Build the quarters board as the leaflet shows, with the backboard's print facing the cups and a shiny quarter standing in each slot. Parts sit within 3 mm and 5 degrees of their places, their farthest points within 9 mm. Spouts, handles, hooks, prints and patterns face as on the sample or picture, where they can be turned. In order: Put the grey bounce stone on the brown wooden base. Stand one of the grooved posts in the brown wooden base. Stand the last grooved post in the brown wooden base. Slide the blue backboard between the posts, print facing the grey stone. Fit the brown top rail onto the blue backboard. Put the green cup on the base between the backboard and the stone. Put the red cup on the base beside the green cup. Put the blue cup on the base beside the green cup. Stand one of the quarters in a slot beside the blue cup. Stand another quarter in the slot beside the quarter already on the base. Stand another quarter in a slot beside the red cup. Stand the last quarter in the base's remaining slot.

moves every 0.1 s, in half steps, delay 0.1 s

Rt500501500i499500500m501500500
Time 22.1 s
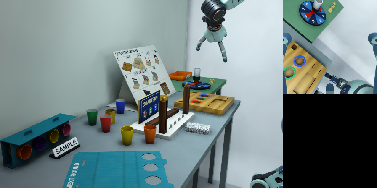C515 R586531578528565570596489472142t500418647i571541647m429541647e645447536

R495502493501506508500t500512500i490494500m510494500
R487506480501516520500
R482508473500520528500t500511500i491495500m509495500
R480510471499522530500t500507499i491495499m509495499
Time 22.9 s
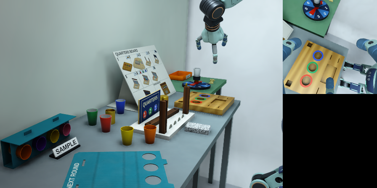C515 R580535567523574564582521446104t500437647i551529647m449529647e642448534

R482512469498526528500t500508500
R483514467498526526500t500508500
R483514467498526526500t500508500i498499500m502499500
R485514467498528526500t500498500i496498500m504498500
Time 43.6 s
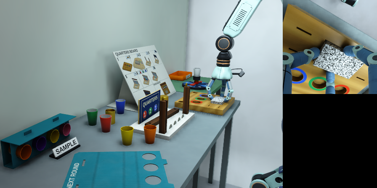C515 R592588561499600497450496414052t500471645i531519646m469519646e637452546

Rt500498500i502501500m498501500
Rt500496500i503502500m496502500
Rt500491501i503503500m494503500
Rt500488502i504503500m494503501
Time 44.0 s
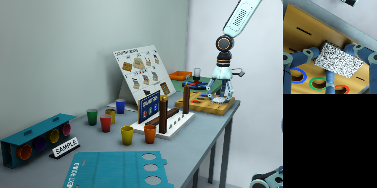C515 R592588561499600497450496414056t500470645i534519647m468519646e637452546

Rt500488502i503502500m494503501
Rt500488502i500499500m498501501
Rt500490501m499500500
R500504500t500491501i498499500
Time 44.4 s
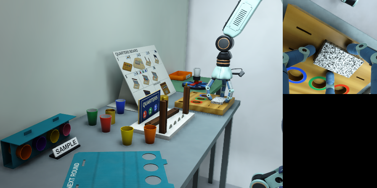C515 R592587561499600497450497414068t500461646i537522647m462522647e637452546

Rt500500501i498499499m503498499
Rt500507500i493496499m508495499
Rt500512498i488493497m513492497
R500486498t500513498i487492497m513492497
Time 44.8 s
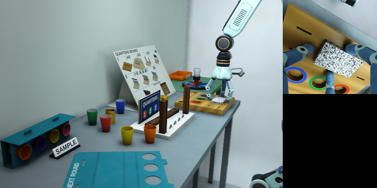C515 R592587561499600497450497414066t500458646i535520646m465521646e637452546

R500454498t500497501i503502501m496502501
R485432490500496500500t500495502i501503501m499503501
R460430472500488500500i505504502
R436436454500478500500
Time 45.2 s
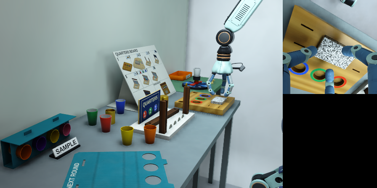C515 R591579561499600497450497413057t500463646i531518646m469518646e643449543

R425444446500474500500t500501500
R423450446502474500500
R424452444502474500500
R426452444500472500500
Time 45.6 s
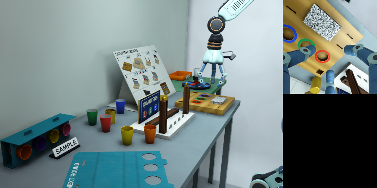C515 R576566550500600498467498406059t500463647i532519647m468519646e642448539

R424452444500472500500
R422456444502472500500
R420458441502472502500
R424478444500476502500
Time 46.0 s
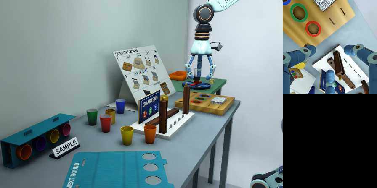C515 R559556538501600499487500401059t500463647i532519647m468519646e635451537

R429508449500480502500
R447520462500486500500
R474512482
R494504497500498502500
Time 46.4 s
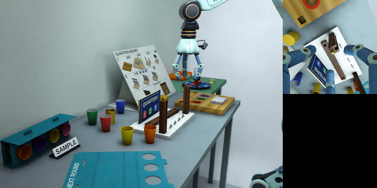C515 R544555527501600500502500400059t500463647i532519647m468519646e624457533

hold
hold
R500500500
R500504500t500503500i497498500m503498500
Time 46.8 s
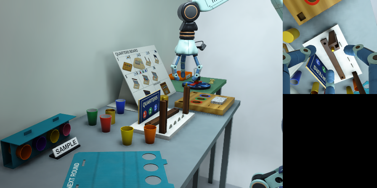C515 R543556527500600500503500400059t500463647i532519647m468519646e623458533

R502530500t500506498i493496498m507496498
R502560500500502500500t500503500i497498500m503498500
R500578500t500507498i492495498m507495498
R500582500t500499501i501501501m498500501
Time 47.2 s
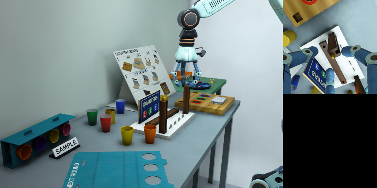C515 R543564527500600500503500400049t500467646i528516646m472516646e621459533

R500584500m498501501
R500580500
R500562500
R500540500i501500500
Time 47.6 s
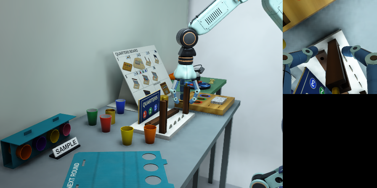C515 R543582527500600500503500400051t500467647i528517647m471517647e613465533

R502518500
hold
hold
Rt500505500i496497500m504497500
hold
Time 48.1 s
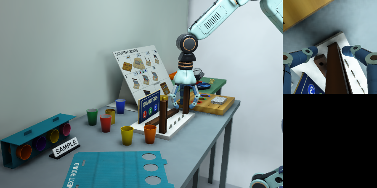C515 R543585527500600500503500400051t500467647i529517647m471517647e611467533

Rt500505500i496498500m505497500
Rt500505500i495498500m505498500
Rt500505500i495498500m505498500
Rt500505500i499500500m505498500
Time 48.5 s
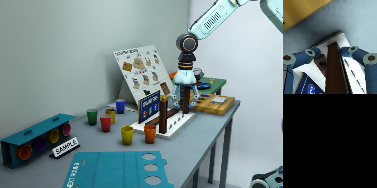C515 R543585527500600500503500400041t500472647i525514647m476514647e611467533

Rt500505500m504497500
Rt500505500m504497500
Rt500505500m504497500
Rt500505500m505497500
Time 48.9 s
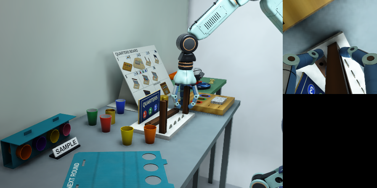C515 R544585527500600500503500400032t500479647i525514647m481511647e611467533

Rt500505500m505497500
Rt500505500m505497500
Rt500505500m505497500
Rt500505500m505497500
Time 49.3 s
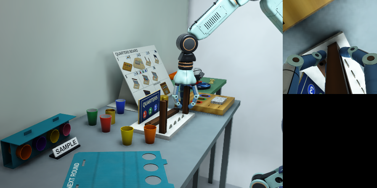C515 R543585527500600500503500400024t500485647i525514647m486508647e611467533

Rt500505500m505497500
Rt500503500m505497500
Rt500504498i494496498m506497497
Rt500511493i482490492m515492490
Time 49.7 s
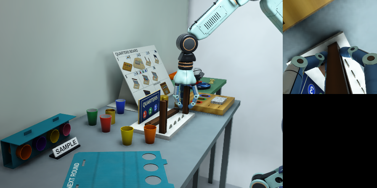C515 R543585527500600500503500400018t500490647i525514647m490505648e611467533

Rt500519488i473484485m523488482
Rt500520487i470483482m524489481
Rt500516490i474485485m520492485
Rt500512494i479488490m516492489
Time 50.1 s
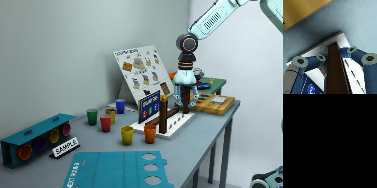C515 R544585527500600500503500400011t500493645i523513646m494502645e611467533

hold
hold
R500486500t500512493
R500468500500502500500
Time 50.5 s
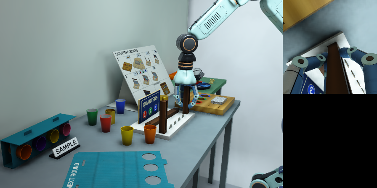C515 R544585527500600500503500400011t500492646i523513646m494501645e611467533

R503444507500510500500
R506430515500522500500
R510434526500530500500t500515491i477486488m519491486
R515446537500536500500t500517489i475484485m521490483
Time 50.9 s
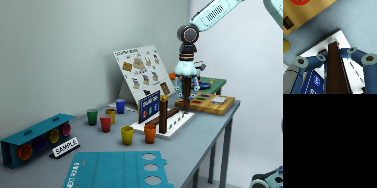C515 R544574528500600500494500400011t500492645i523514646m494501645e616463533

R517460547500538500500t500519488i472483483m524489481
R520470554500538500500
R524480558500538500500t500516490i475485486m521490485
R525486560500538500500t500512493i480487490m516493489
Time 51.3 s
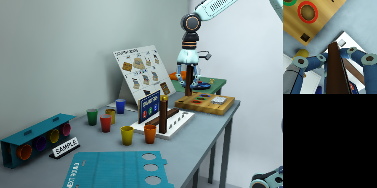C515 R548565538499600500467500405011t500493645i522514646m494501644e623458537

R525492560500536498500
R525496560500538498500
R523500560500538500500
R525502562500538500500
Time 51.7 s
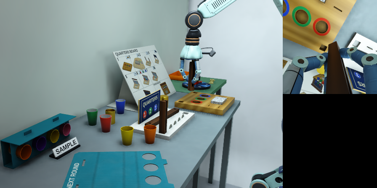C515 R554563552500600500439500421011t500493645i523514646m494501645e629455542

R525504560500536500500
R525504560500536498500
R525504560500536498500
R523504560502538500500
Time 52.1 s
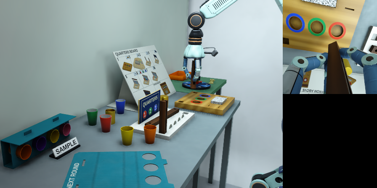C515 R559564564500600499422499438011t500493645i523514646m494501645e631455545

R523506560502538500500
R525506562500536500500
R525510562500536500500
R523512560500538500500
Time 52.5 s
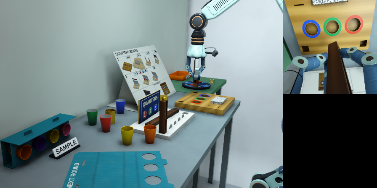C515 R565565578499600499407499462011t500493645i523514646m494501645e632455548

R524516558502538498500
R524522556502536498500
R520540552500530500500
R519552547500524500500
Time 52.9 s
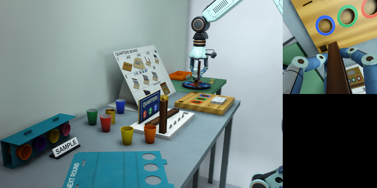C515 R570569590500600500401500489011t500493645i523514646m494501645e632456553

R512538528
R505514509502504500500t500515491i477486487m519491486
R500500500t500513492i479487489m517492488
Ri480487490m516493489
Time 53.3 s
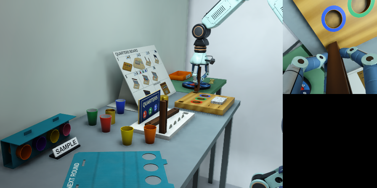C515 R573576597500600500400500501011t500493645i522514646m494501645e629459558

hold
hold
R497502506498494500500
R492504511498488498500
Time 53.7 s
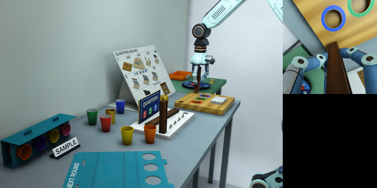C515 R573576597500600500400500500011t500492645i523514646m494501645e629459558

R490506513498486498500
R492506511498486500500
R495508507
R500510502
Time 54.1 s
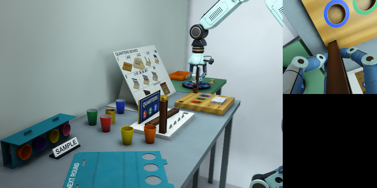C515 R571577600501600499400501490011t500492645i523514646m494501645e627461560

R500512500
R500514500
R500516500
R500516500
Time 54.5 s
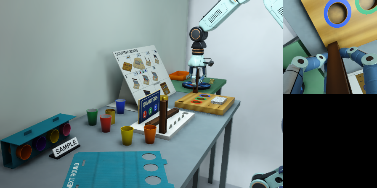C515 R571580600501600499400500490011t500492645i523514646m494501645e626463561

R500512500t500515491i477486487m519491486
Rt500517490i475485486m521490484
Rt500519488i472483483m523489481
hold
R500508500
R500518500m523489482
R500528500
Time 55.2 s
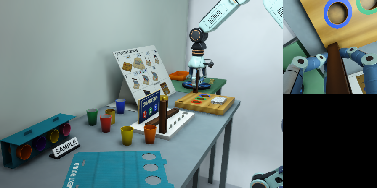C515 R571581600500600499400500490011t500493645i522513646m494501644e625463561

R500532500
R500532500
R500528500
Ri473484484
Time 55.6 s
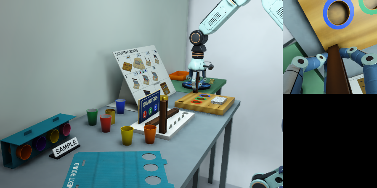C515 R571584600500600499400500490010t500493645i522513646m494501644e624464562

hold
hold
R500516500
R500508500t500514491i479487489m518492487
R500506500500500498500t500505497i492495497m507497496
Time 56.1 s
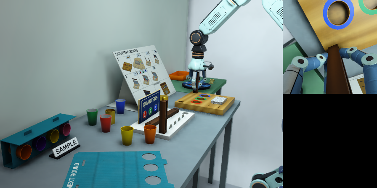C515 R571584600500600499400500490010t500493645i522513646m494501644e624464562

Rt500499500i501500500m499500500
Rt500497500i502501500m497502500
Rt500495500i504502500m496503500
Rt500480500i515508500m482512501
